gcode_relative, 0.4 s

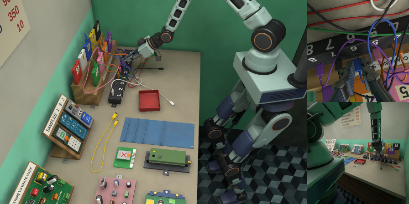R 594 -329 75, 74 -22 -64, 30 95 1, 15. Base. Camera 676 949 1044, -13 -69 -71, -98 18 0

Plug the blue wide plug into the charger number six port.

G91 G1 X-1.0 Y0.1 Z-9.4 A0.0 B0.0 C0.0 S0.0
